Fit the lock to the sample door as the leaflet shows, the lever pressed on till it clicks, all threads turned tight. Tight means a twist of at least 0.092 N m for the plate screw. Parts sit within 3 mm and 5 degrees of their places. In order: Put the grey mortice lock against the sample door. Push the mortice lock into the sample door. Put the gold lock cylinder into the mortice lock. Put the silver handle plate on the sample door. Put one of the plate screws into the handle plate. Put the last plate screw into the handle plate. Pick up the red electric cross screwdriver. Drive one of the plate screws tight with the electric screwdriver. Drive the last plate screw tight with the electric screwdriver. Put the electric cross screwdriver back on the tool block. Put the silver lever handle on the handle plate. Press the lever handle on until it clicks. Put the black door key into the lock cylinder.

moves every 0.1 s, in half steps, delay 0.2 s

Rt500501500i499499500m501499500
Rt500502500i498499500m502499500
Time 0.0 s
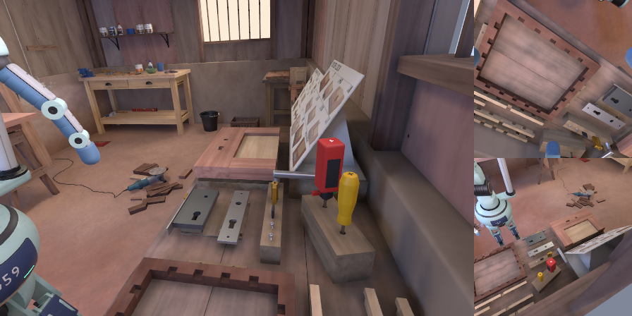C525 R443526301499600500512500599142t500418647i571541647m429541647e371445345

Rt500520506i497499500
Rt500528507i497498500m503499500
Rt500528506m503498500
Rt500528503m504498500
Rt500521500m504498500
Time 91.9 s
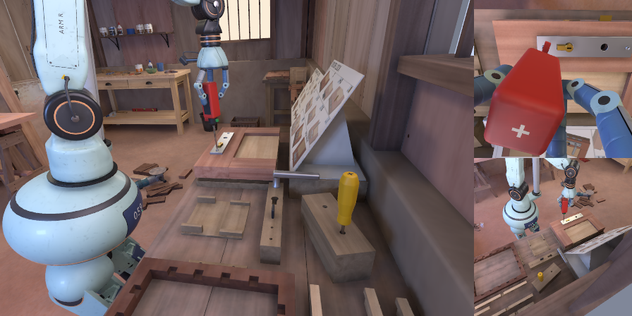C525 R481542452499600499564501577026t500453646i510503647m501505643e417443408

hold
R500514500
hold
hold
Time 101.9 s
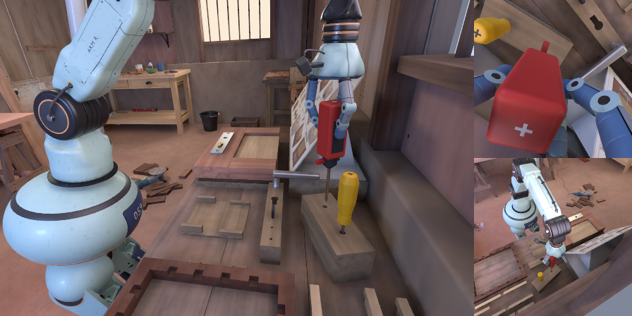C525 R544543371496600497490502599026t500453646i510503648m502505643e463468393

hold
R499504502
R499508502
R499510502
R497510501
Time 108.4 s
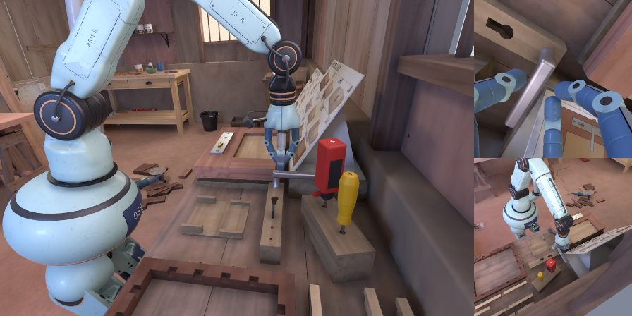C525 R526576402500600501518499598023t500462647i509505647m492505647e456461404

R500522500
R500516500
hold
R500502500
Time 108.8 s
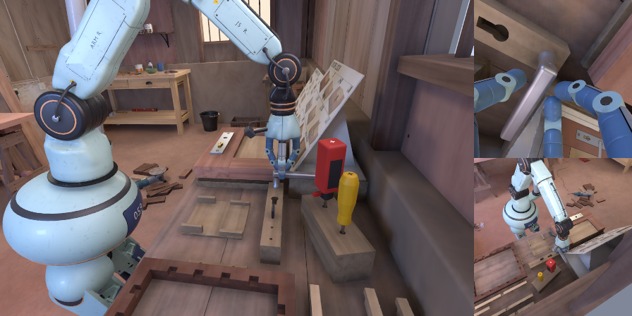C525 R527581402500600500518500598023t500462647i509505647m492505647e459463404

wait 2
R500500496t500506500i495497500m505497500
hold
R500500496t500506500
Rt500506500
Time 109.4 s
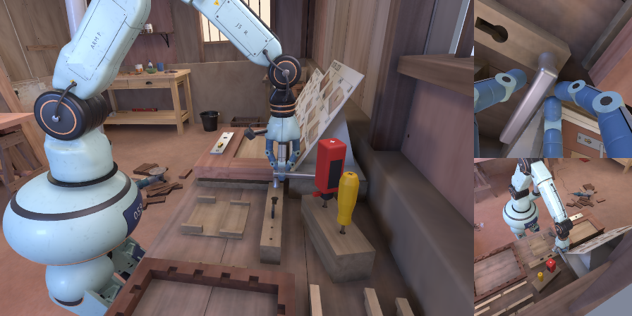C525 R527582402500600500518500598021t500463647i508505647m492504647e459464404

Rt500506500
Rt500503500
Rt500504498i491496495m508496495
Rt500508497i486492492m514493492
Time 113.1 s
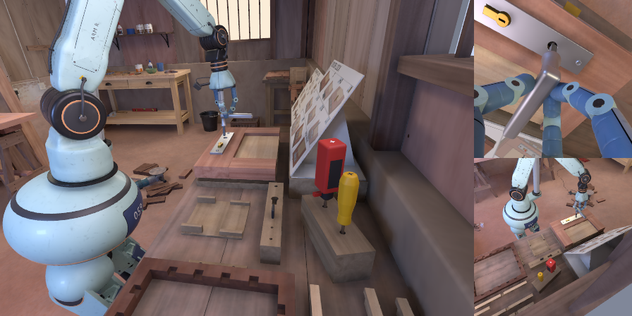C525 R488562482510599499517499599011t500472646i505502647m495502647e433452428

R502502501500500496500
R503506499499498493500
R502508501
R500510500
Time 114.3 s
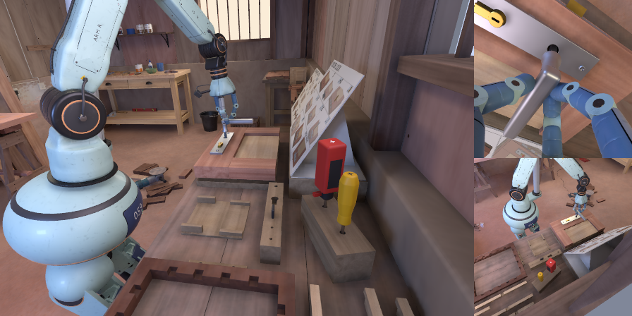C525 R489568482513599499516499599011t500472646i505502647m495502647e435453430

R500504500
R500506500
R500506500
R501504498
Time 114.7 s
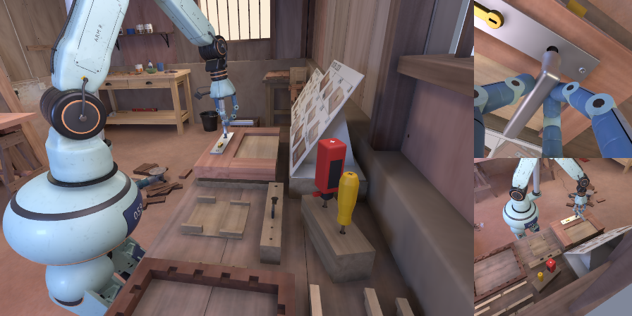C525 R489570482514599499516499599011t500472646i505502647m495502647e436453431

R501504498
R500504500
hold
hold
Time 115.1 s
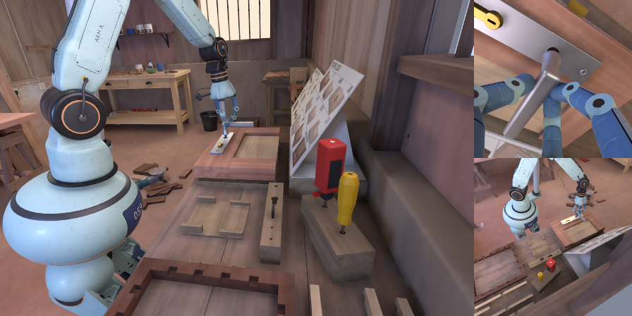C525 R489571482513599499516499599011t500472646i505502647m495502647e436454431

R500500500
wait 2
R500506500
R498510499
R500512500
R500510500
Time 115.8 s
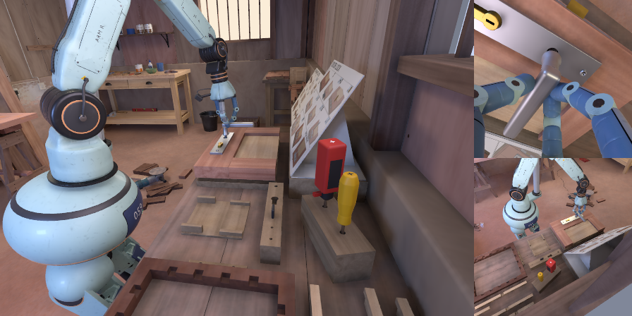C525 R489572482513599499516499599011t500472646i505502647m495502647e436454432

R500508500
R500506500
hold
hold
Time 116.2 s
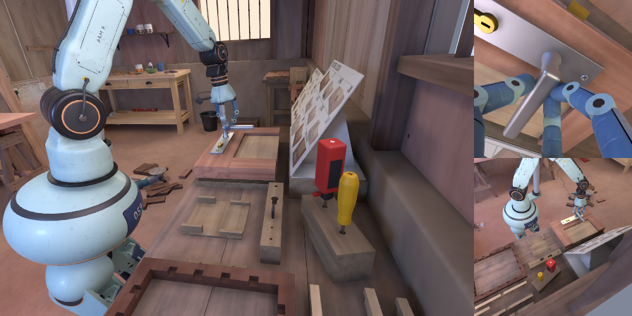C525 R489574482513599499516499599011t500472646i505502647m495502647e437455433

Rt500506498i491496495m509496495
Rt500499500i499500500m501500500
R500500500t500498500i502501500m498501500
R500498500t500496500i504502500m497502500
Rt500490500i513507499m488507499
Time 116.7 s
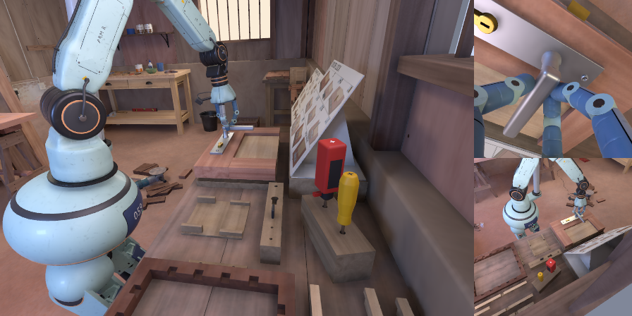C525 R489574482514599499516499599012t500471646i506503648m494502648e437455433

R500494500t500490500i517510499m483510499
R500480500t500496500i514509499m486509499
R497468501499500502500t500504500
R495474507501500507500t500509500
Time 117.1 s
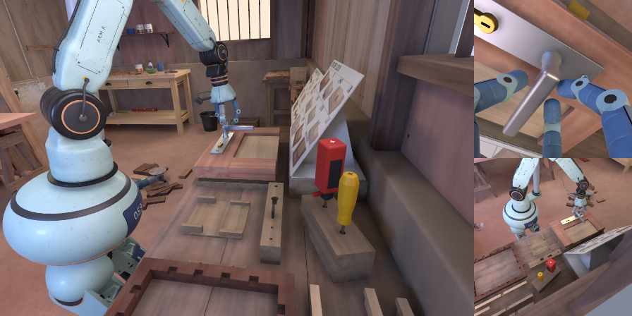C525 R489574482514599499516499599032t500462647i515508647m485508647e437455432

R493486512501500513500t500510500
R494496515500500515500t500508500
R494502515501502513500t500504500
R494502510502502512500
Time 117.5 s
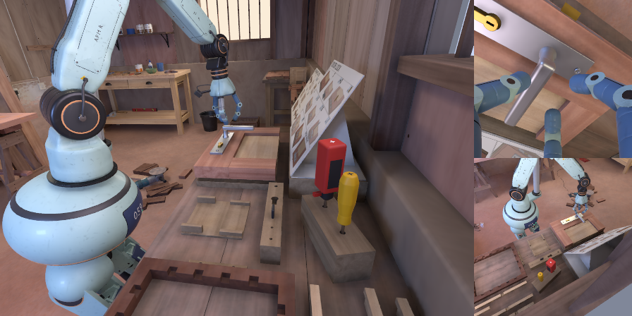C525 R488568483508600499516499599041t500469647i523514646m477513647e436454431

R495502507501500507500
R498506506
R499510502499500502500
R500512500
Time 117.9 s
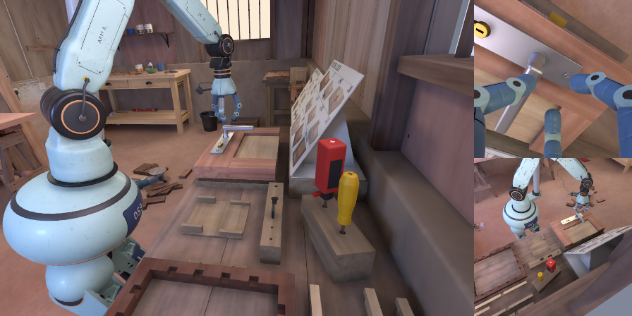C525 R486569486500600500517500599038t500473647i524514646m477513647e438456433

R500512500
R500512500
R500514500
R502516501
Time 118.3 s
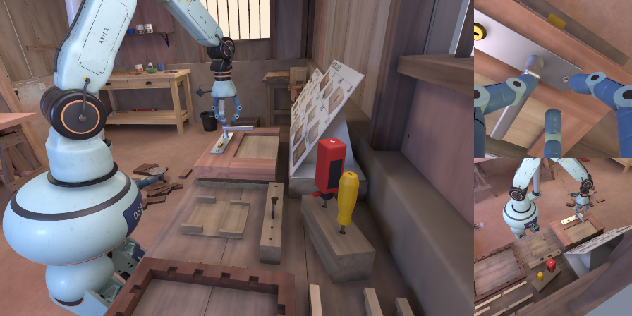C525 R486571486499600500517500599038t500473646i524514646m477513647e439457434

R501520503
Rt500497502
R501518503
Rt500497503
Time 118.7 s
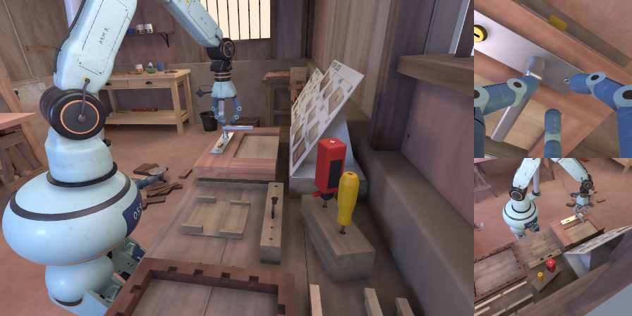C525 R486571486499600499517501599037t500475645i524514646m477513647e440457435

R503518503t500496503
hold
Rt500496503
Rt500496504
R504510501t500495504
R502500501
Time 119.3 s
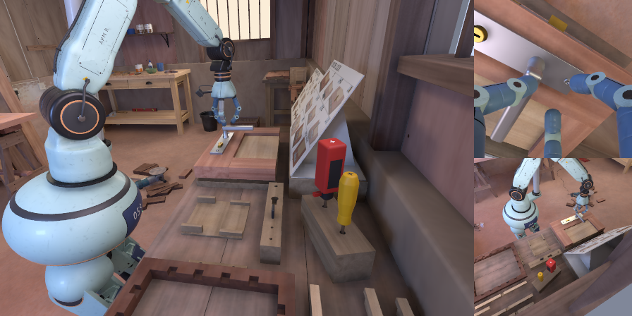C525 R486571486499600498517502598037t500474645i524514646m477513647e440457435

R502492501
R503486499
R503488488t500500499
R504494480t500502498
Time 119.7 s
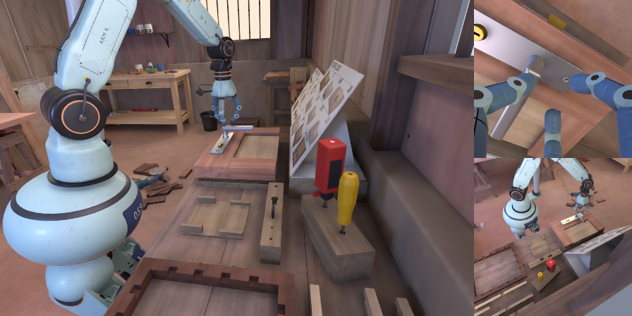C525 R486570486499600499517501599040t500471649i524514646m477513647e439457434

R504504478t500503498
R504512480
R503524488t500501499
R501532496
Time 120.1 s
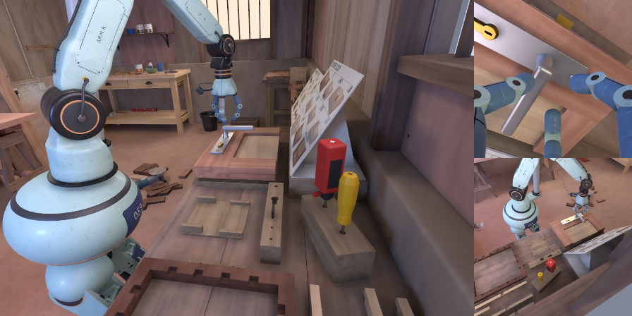C525 R487569482499600500517500599039t500472647i524514646m477513647e438455432

R500526500
R502514501
R500508500
hold
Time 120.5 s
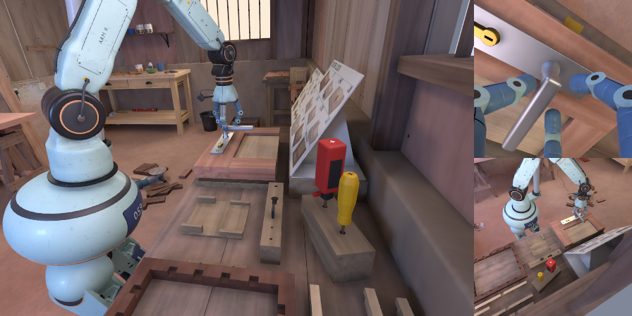C525 R487574481499600500517500599038t500473647i524514646m477513647e441457433

R500500500
hold
Rt500505500i496498500m504498500
hold
Rt500505500i496498500m504498500
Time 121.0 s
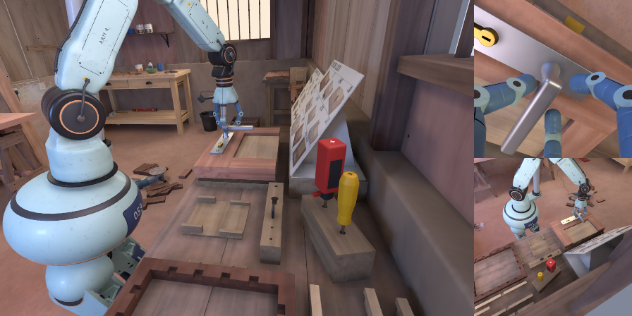C525 R488575481499600500517500599038t500473647i524514646m477513647e441457433

Rt500499500i496498500m504498500
Rt500499500i496498500m504498500
Ri496497500m504498500
Ri496497500m504497500
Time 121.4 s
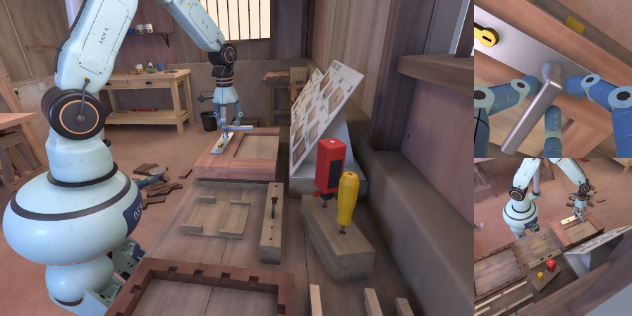C525 R488575481499600500517500599029t500476647i519511646m481511647e441457433

Ri496497500m504497500
Ri496498500m504497500
Ri495497500m502499500
Ri495497500m500500499
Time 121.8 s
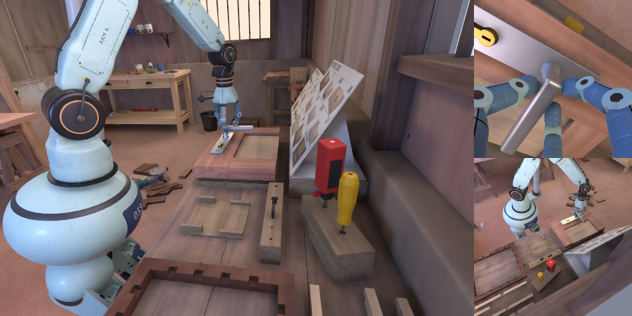C525 R488575481499600500517500599024t500475647i515509647m485508647e441457433

Ri495496499
Ri494496499
Ri494495499
Ri494495499
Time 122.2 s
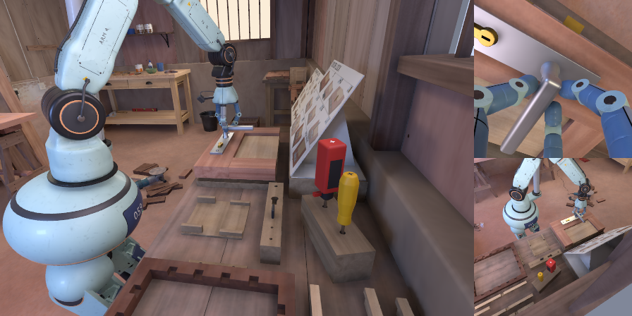C525 R487575481499600500517500599021t500475647i511508648m486508646e441457433

Ri494495499
Rt500506498i493494495m504497498
Rt500510496i489491491m509494495
Rt500513495i486489489m513492493
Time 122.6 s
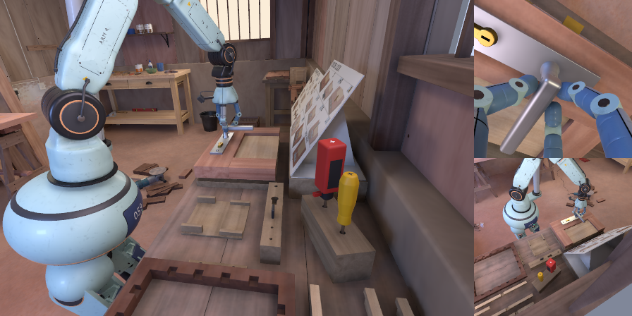C525 R487575481499600500517500599019t500475647i508507649m486508646e441457433

R501498498i489489491m510493494
R501496498i491489493m508494496
R500494500m506494496
R500492500t500512495m506493496
hold
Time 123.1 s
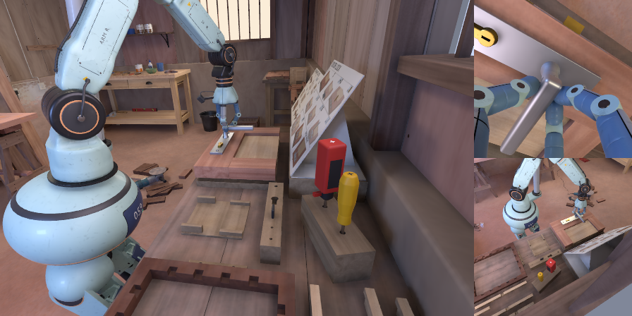C525 R487575481499600500517500599013t500477646i504507646m491507644e441457433

hold
R501492498t500509496i493492495m505495497
Rt500503499i498497499m502498499
R501492498t500499500i501500500m499501500
R500488500t500497500i503501500m497501500
R499474497t500495500i504502499m495502500
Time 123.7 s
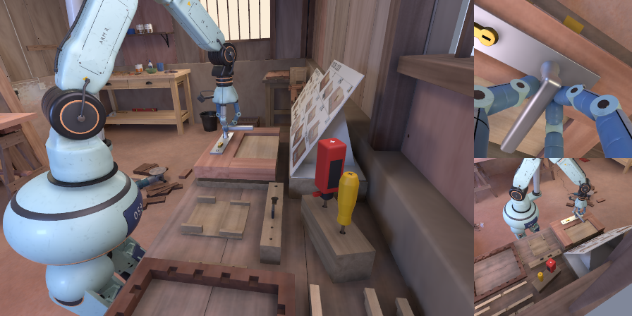C525 R488575481499600500517500599013t500476647i504507646m491507645e441457433

R499462493500502500500t500491500i519508499m488506501
R507466471500512500500t500495500i519507500
R516480444500522500500t500501500i514505501m491504502
R522492425500530500500t500505500i506501501
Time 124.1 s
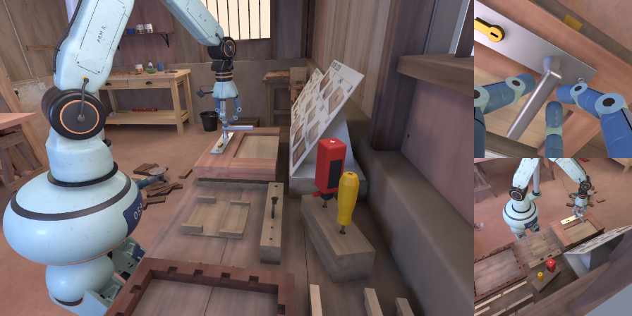C525 R488570481500600500517500599020t500472647i507508646m488509645e438455431

R524500415500534500500
R524504408499536502500
R524504408497536501500
R525502411498536499500
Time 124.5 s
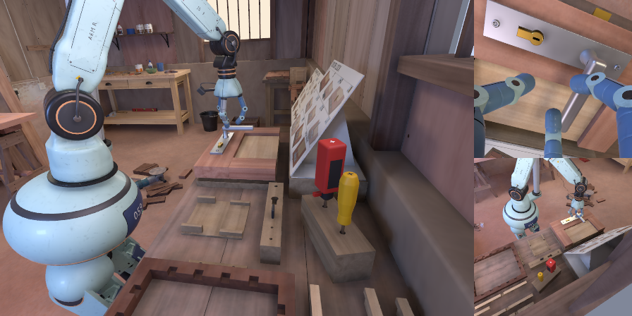C525 R492567465500600501538499593039t500472647i523514647m477513647e436452423

R525502411498536499500
R524504408498536499500
R524504408498536499500
R525502411500536500500
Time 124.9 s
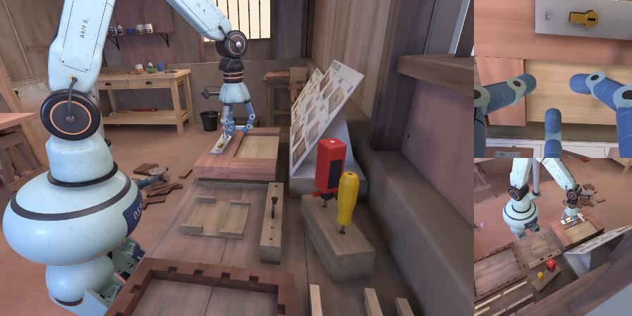C525 R497567445499600501562500579038t500473647i524514647m477513647e436450416

R525502411500536500500
R526502409497536501500
R525502411497536501500
R524502408498536499500
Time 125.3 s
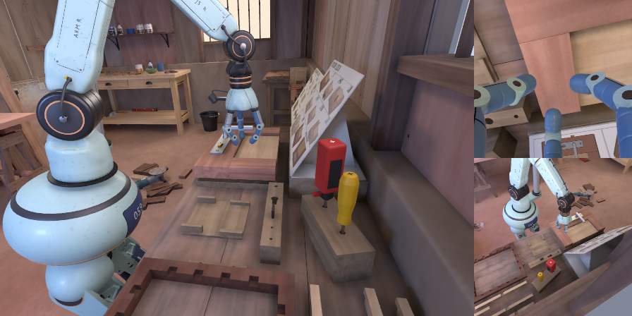C525 R502568425499600501581500558038t500473647i524514647m477513647e437450410

R523504410498534499500
R524504408498536499500
R525502411498536499500
R525502411498536499500
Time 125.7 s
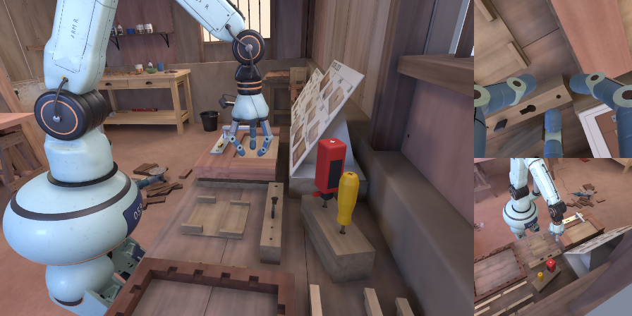C525 R507568407499600501593500537038t500473647i524514647m477513647e440451405

R524502413498534499500
R523502416497532501500
R521504422498530499500
R519508430498528499500
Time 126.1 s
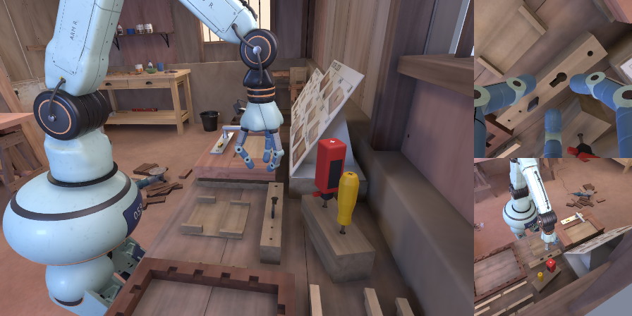C525 R513569385499600501600500507038t500473647i524514647m477513647e445454399

R515512441498524499500
R510524459500516500500
R506536479500508500500
R503538493498504499500
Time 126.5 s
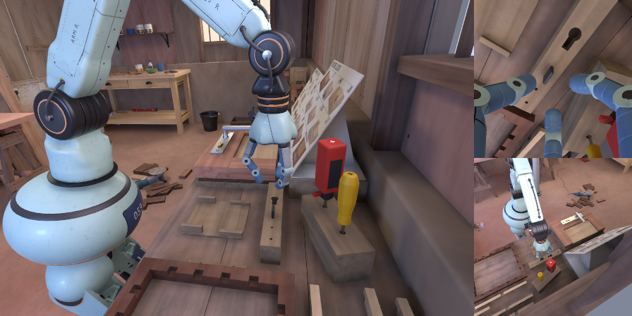C525 R517571369499600501599501486038t500473647i524514647m477513647e450458392

R501530498
R500516500
hold
hold
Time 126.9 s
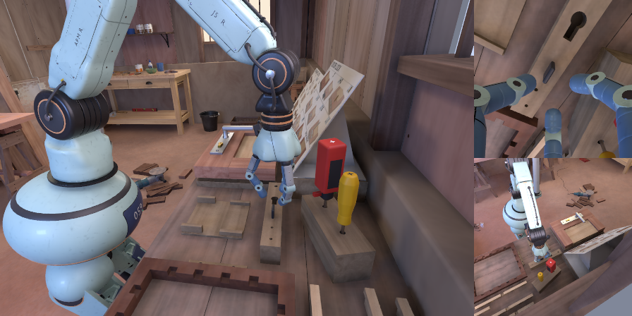C525 R518578367499600501598501482038t500473647i524514647m477513647e454461390

hold
R497516503500498500500t500503499i496498499m504498499
R496530505t500511496i487493495m513492495
R497534503t500505498i495497498m506497498
